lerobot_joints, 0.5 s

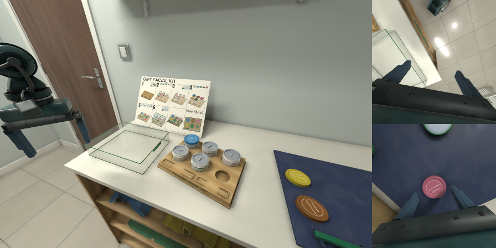R joints 81 95 -74 78 -90 97 -154, 322 -643 57, 0 1 -100, 67 74 1, 81. L joints 143 65 -125 105 -67 99 -115, 399 350 174, 0 0 -100, -50 87 0, 110. Torso joints 247. Base. Camera 120 1 400, 87 1 -49, 1 -100 0
{"right_j1.pos": 81.0, "right_j2.pos": 95.2, "right_j3.pos": -73.9, "right_j4.pos": 78.3, "right_j5.pos": -90.1, "right_j6.pos": 97.0, "right_j7.pos": -154.5, "right_grip.pos": 73, "left_j1.pos": 143.0, "left_j2.pos": 65.2, "left_j3.pos": -125.4, "left_j4.pos": 105.0, "left_j5.pos": -67.0, "left_j6.pos": 98.7, "left_j7.pos": -115.2, "left_grip.pos": 100, "t1.pos": 246.5, "forward.pos": 0.0, "left.pos": 0.0, "turn_left.pos": 0.0}

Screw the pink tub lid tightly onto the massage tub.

{"right_j1.pos": 78.3, "right_j2.pos": 96.1, "right_j3.pos": -76.8, "right_j4.pos": 79.4, "right_j5.pos": -88.4, "right_j6.pos": 91.2, "right_j7.pos": -154.2, "right_grip.pos": 73, "left_j1.pos": 143.0, "left_j2.pos": 65.1, "left_j3.pos": -125.4, "left_j4.pos": 105.0, "left_j5.pos": -67.0, "left_j6.pos": 98.7, "left_j7.pos": -115.2, "left_grip.pos": 100, "t1.pos": 246.5, "forward.pos": -0.1, "left.pos": 0.1, "turn_left.pos": 0.0}
